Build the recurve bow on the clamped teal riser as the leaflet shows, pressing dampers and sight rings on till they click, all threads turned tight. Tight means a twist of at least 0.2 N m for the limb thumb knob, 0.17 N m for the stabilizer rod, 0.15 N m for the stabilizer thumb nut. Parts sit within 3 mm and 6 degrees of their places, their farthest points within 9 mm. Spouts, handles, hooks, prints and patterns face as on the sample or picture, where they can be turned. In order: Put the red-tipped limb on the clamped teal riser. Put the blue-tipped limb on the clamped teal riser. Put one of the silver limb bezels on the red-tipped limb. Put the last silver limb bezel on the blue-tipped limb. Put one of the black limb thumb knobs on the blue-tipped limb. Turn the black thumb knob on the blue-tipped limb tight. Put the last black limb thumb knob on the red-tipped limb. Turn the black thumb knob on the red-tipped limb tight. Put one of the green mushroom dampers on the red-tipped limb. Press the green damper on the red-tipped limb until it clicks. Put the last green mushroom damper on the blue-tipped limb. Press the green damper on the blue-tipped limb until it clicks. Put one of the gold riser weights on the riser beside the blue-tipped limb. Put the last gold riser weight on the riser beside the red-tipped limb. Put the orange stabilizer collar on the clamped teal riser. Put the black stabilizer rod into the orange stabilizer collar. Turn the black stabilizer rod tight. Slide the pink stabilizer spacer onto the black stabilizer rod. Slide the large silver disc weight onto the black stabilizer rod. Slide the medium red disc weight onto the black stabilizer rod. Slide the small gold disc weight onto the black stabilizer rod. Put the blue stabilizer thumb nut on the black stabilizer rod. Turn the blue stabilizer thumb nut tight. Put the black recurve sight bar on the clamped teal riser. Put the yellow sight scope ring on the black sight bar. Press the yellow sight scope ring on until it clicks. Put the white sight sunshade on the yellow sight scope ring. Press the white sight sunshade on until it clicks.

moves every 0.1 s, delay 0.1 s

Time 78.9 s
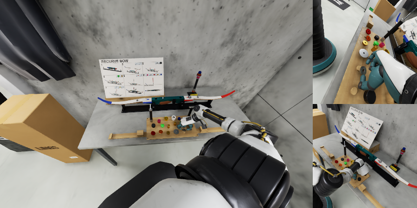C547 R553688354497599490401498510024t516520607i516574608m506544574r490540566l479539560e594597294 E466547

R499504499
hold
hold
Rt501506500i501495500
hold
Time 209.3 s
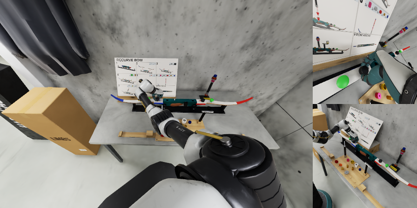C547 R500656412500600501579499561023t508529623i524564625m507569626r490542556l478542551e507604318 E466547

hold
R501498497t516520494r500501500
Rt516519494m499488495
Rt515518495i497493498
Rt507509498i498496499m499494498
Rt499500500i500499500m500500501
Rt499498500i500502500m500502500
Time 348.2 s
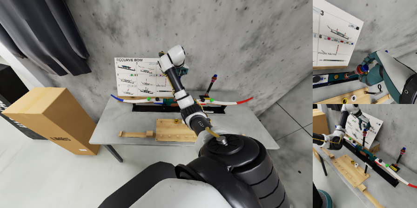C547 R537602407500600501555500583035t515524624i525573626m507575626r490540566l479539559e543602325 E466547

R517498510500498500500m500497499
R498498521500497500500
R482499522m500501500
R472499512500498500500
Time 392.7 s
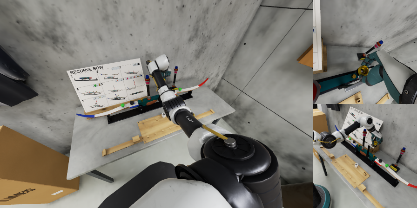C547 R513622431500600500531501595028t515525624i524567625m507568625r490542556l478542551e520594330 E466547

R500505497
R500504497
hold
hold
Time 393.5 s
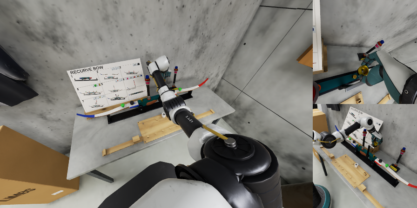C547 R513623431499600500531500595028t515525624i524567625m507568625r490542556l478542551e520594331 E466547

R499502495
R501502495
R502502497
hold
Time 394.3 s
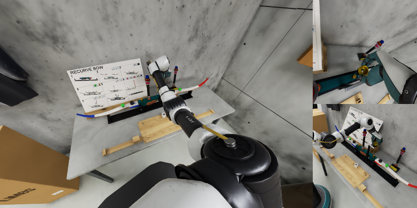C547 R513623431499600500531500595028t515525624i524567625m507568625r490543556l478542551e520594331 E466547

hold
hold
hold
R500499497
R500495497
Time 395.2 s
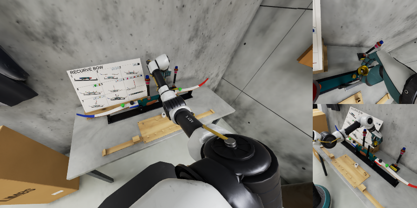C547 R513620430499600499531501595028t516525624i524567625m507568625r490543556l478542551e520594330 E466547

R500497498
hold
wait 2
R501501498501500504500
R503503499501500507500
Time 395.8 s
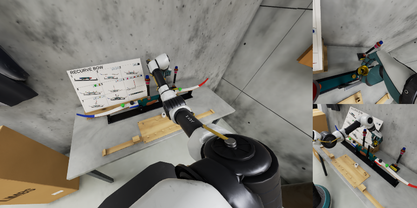C547 R513620430499600499531501595028t516525624i524567625m507568625r490543556l478542551e520593331 E466547

R504505499501501506500
R502504499501501504500t500515496
R501505498
R500504498
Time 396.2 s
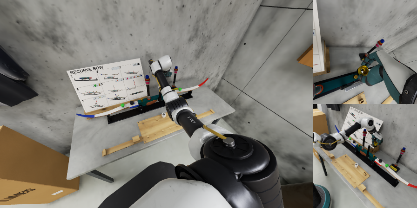C547 R514623431491600501532502595028t515525624i524567625m507568625r490543556l478542551e524596330 E466547

R499502498
hold
hold
R500500498t501518495i498492498m499489496
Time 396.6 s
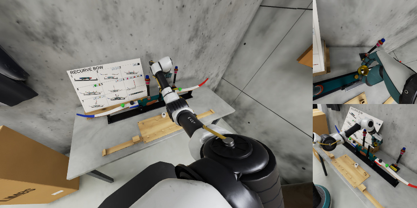C547 R514624431491600501532502595028t515525624i524568625m507568625r490543556l478542551e524596330 E466547

hold
Rt500506499i500497500m500497499
Rt500499500i501501500m501501500
Rt500497500i501503500m501503500
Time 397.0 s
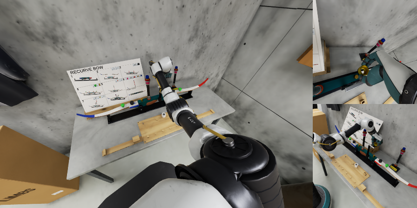C547 R514624431491600501531502595029t515524624i524568625m506568625r490543556l478542551e524596330 E466547

Rt500495500i500505500m500505500
Rt500495500i499506500m500505500r500499502l500498504
Rt500497500i499504500r500498506l500499503
Rt500499500r500499504l501498505
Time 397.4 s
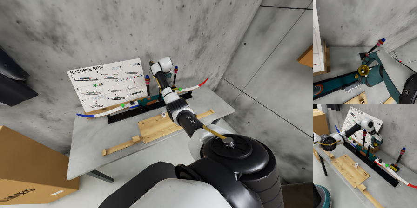C547 R514625431491600500532502595039t515520624i524573625m507573625r490543557l478541552e524596330 E466547

R500496498l500500503
R499492498r500500502l500500503
R499487497l500500502
R499483497r500500502
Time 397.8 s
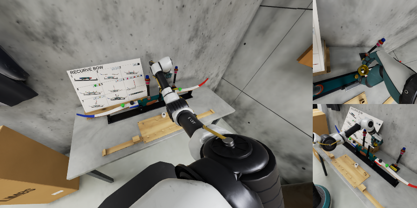C547 R514624431491600500532502595041t515519624i524575625m507575625r490541561l478540557e524596330 E466547

R500483497r500500502l501500501
R500488498r500500502l501500501
Rr500500502
Rl500499501
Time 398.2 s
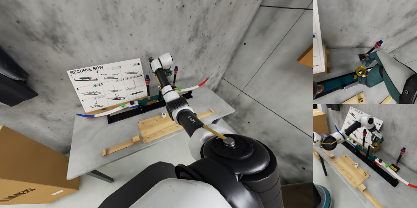C547 R514618430491600501532502595041t515519624i524575625m507575625r490541564l479540558e524595331 E466547

Rt500506500i500494500m499495500r500499502
Rt500512500i500488500m499489500r500499501
Rt500512500i500488500m500489500
Rt500504499i500498499m500498499
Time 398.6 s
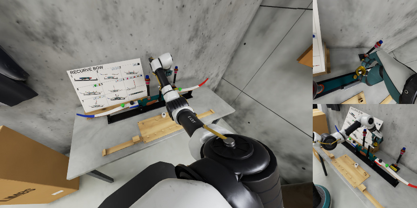C547 R514618430491600501532502595025t515527624i524566626m506567625r490540566l478539559e524595331 E466547

Rt502519494i499491497m500491497r500500498l501500498
Rt500505498i500496499m500497499r500500499l501500500
Rt502518493i499489497m500490497r500500498l500501499
Rt499492503i501503502m500501502r500500501l500500501
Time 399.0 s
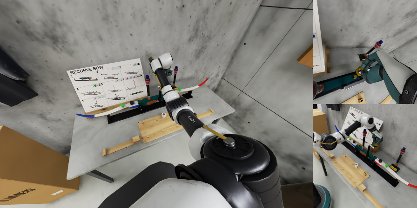C547 R514618430491600501532502595005t516539621i523558624m506560623r490540565l479539559e524595331 E466547

Rt500505499i499498500m500497500r499500500l500500499
Rt499489504i500505502m500504502r500500502l500500501
R499499498r500500501
R499503498t499492503
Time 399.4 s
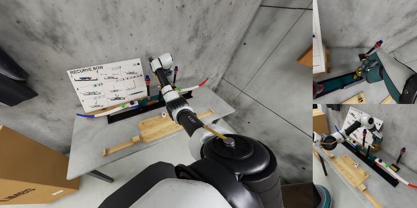C547 R514619430491600501532502595010t516535623i523560625m506560624r490540566l479539559e524595331 E466547

R500508498i501501500m500501501
R500512499
R500515499
R500520499i500502501m500502501
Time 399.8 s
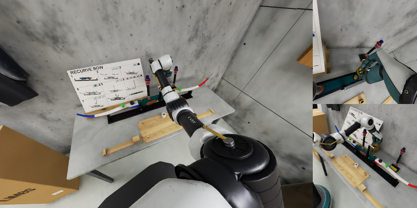C547 R514620431491600502532501595013t515532625i524560625m506559624r490540566l478539559e524595331 E466547

R500523499m500503502
R500524499
Rm500504502
Ri501503501m500505502
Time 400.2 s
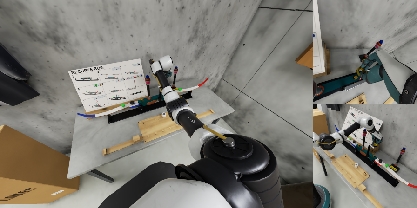C547 R514621433490599503531500595011t516533624i523560625m506559624r490540566l478539559e524595333 E466547

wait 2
R500518499i501504501m500506503
R500513499t499499500m500507503
R500506498
R500499497t499498501i501504502m500508504
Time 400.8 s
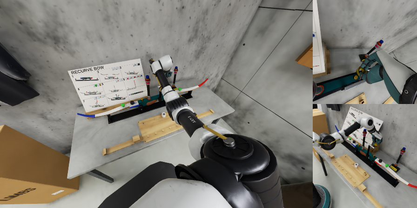C547 R514621433490600502532501595012t516533624i524560625m506559624r490540566l478539559e524595333 E466547

R500496497i501505502
R500495498t499491501i500511502m500515503
R500495498t500486500i501520500m500524501
Ri500514499m500525500
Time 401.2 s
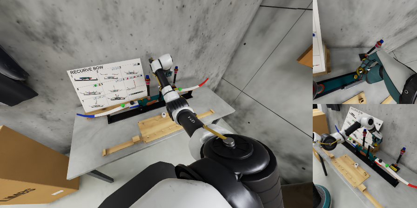C547 R514620430491600501532502595020t515530625i524565627m506563626r490540566l478539559e524595331 E466547

Rt500494499i499504498m500508498
Ri499498499m500495498
Ri500497500m500491500
R499499498m500494500
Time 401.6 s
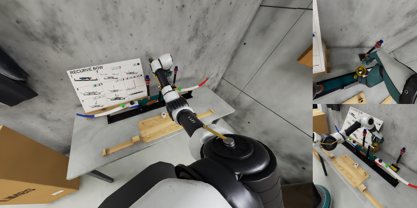C547 R514619430491600501532502595045t515519624i524577625m506581625r490540566l478539559e524595330 E466547

R499503498
R500507498
R500509498
R500509499
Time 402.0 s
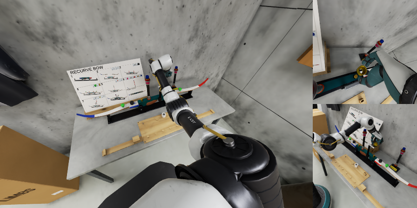C547 R514621430491600500532502595042t515519624i524575626m506575625r490540566l478539559e524596330 E466547

R499505499
hold
hold
Rt500505500i500494500m500495500
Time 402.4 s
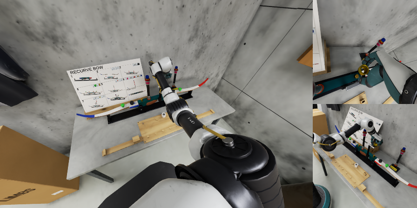C547 R513624430491600500531502595042t515519624i524575626m506575625r490540566l478539559e524596329 E466547

Rt500509500
Rt500504500i500494500m500495500
R500498498t500503500i500495500m500495500
Rt501501500i499498500m500499500
Rt501507499i499497499m500498499r500500499l500500499
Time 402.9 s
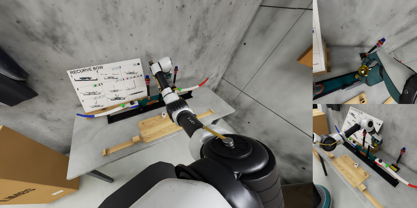C547 R513624430491600501531502595031t515523624i524569626m506570626r490540566l478539559e524596329 E466547

Rt501513497i499496498m500496498r500500497l501500497
Rt501513497i499494498m500495498
Rt501513497i499493498m500494498r500500497l501501497
R500495498r500500497
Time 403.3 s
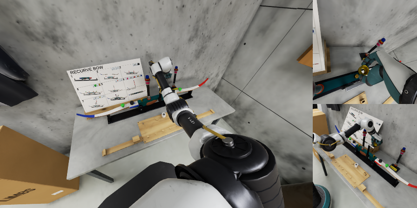C547 R513624430491600500532502595029t515525624i524568625m506570625r490540563l479539557e524597329 E466547

R500493498r500500497l500500498
Rr500500497l500500498
hold
Rr500501497l500501498
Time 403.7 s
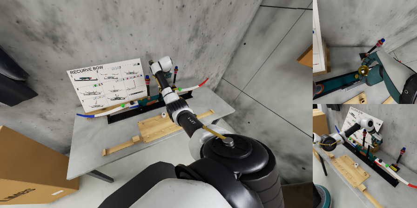C547 R514623430491600500531502595029t515525624i524568625m506569625r490540559l479540554e524596330 E466547

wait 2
Rr500501499l500501499
hold
R500496498
Ri500493499r499501499l500500499
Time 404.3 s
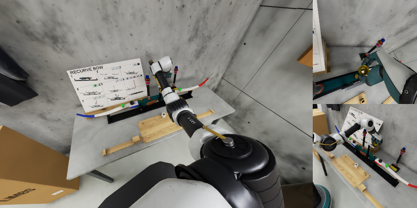C547 R514623430491600500532502595029t515525624i524568625m506569625r490542557l478542552e524596330 E466547

hold
hold
hold
R500500498t501520494i498490497m500491497l501500501
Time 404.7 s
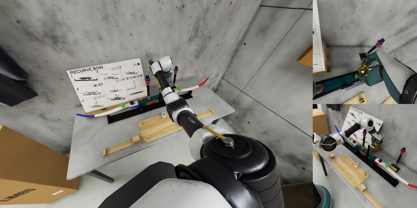C547 R514623430491600501532502595028t515525624i524568625m506569625r490542556l478542551e524596330 E466547

R500502498t501519495i498491498
Rt501506499i500497499m500497499l500499500
Rt500498500i500501500m500501500l500500499
Rt500496500i500503500m500504500
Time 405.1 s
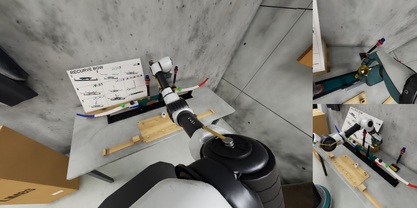C547 R514624430491600501532502595029t515525624i524568625m506570625r490542556l478541551e524597329 E466547

Rt500495500i500505500m500505500
Rm500504500
Ri500504500m500501500r500500503l501498502
Rr500499504l501498505
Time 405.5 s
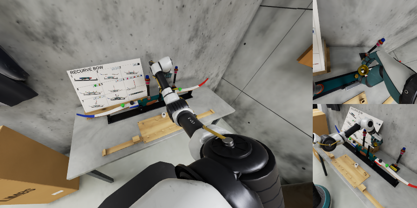C547 R514624430491600501532502595040t515520624i524574625m507575625r490542557l478541551e524597329 E466547

Rr501497504l500499504
R500493498r500499505l500499506
R502487498t500498500i499502500m500502500r500500504
R512483496r500501503
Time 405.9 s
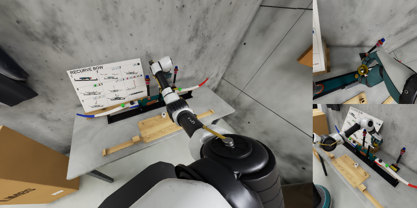C547 R514622430491600501532502595041t515519624i524575625m507575625r490540563l478539558e525596330 E466547

R523487492500501499500m500502500r500500502
R533502483r500500502l501500501
R534520474499501498500
R523533466499501497500r500500501
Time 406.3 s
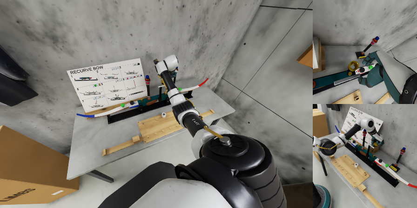C547 R524622426492600501533502595044t514518624i523577625m507576625r490541565l479539559e532599328 E466547

R507538462
R494540459500500498500
R487540458500499498500
R483539459500499498500
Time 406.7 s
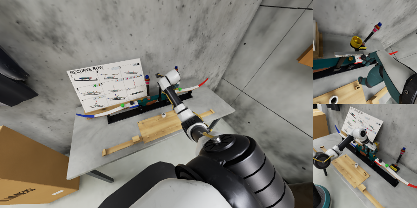C547 R526638411496600501533501594044t514518624i523577625m507576625r490541566l479539560e544613316 E466547

R481538460499499498500
R480538460499499498500
R480538461500498498500
R484537468
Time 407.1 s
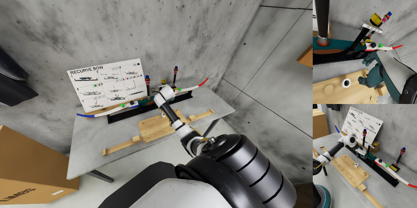C547 R519654394499600500532500595044t514518624i523577625m507576625r490541566l479539560e543624301 E466547

R488534477500499499500
R493526488
R497518495
R499508499
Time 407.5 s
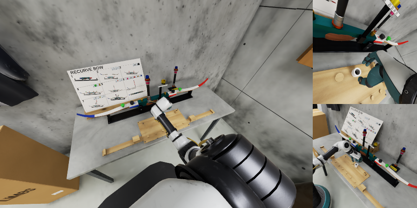C547 R515667387500600500530500595044t514518624i523577625m507576625r490541566l479539560e539630290 E466547

hold
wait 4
R500499500
R500499501
hold
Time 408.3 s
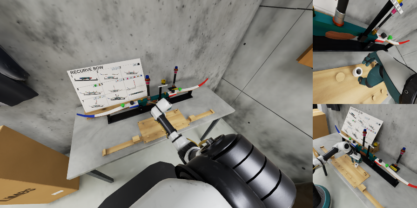C547 R515669387500600500530500595044t514518624i523577625m507576625r490541566l479539560e539630289 E466547

hold
R499498499
hold
R499500499
R500503499
R500509499
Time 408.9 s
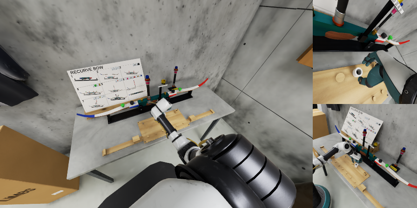C547 R515669387500600500530500595044t514518624i523577625m507576625r490541566l479539560e539630289 E466547

R500515499
R499517499500500499500
R499516499
R499513499
